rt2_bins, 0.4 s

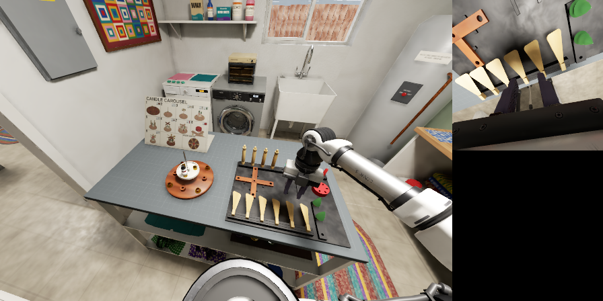R 608 -152 963, -15 5 -99, -21 -98 -2, 35. Base. Camera 252 18 1442, 73 16 -66, 21 -98 0

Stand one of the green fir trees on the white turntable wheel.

0 123 51 112 129 134 121 174 128 128 128
